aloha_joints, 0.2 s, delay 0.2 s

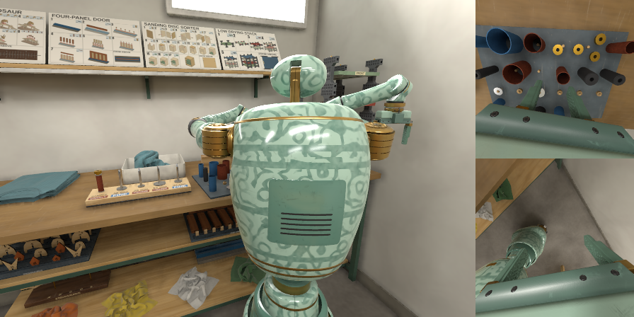R joints 110 -20 63 124 11 140 15, 319 -419 267, 0 0 -100, 0 -100 0, 110. L joints 101 31 -79 75 -139 124 19, 609 205 156, 4 2 -100, 32 -95 -1, 49. Torso joints 251. Base. Camera -638 124 445, 96 7 -26, 7 -100 -1
[1.769, 0.535, -1.376, 1.307, -2.424, 2.163, 0.326, 0.44, 1.928, -0.352, 1.096, 2.172, 0.184, 2.452, 0.263, 1.00, 0.251, 0.000, 0.000, 0.000]

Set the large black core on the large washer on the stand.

[1.731, 0.205, -1.396, 0.864, -2.406, 2.057, 0.257, 0.44, 1.929, -0.352, 1.096, 2.173, 0.183, 2.452, 0.262, 1.00, 0.251, 0.000, 0.000, 0.000]
